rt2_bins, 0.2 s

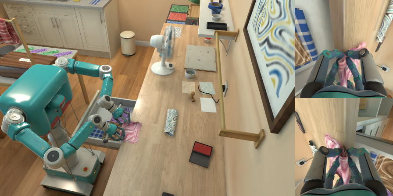R 600 -102 917, 71 9 -70, -54 71 -45, 11, tips 0 -13 120, 9 0 118, 0 11 119, -11 0 119. L 598 26 915, 70 -8 -71, 54 70 46, 9, tips 0 13 120, 9 0 119, 0 -10 119, -12 0 120. Base. Camera 925 -847 2011, -15 71 -69, 98 21 -1

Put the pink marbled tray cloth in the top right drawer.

0 127 128 128 128 128 128 255 128 128 128 128 128 128 128 128 128 128 128 128 127 128 128 128 128 128 255 128 126 128 124 128 126 128 132 126 130 128 127 128 128 128
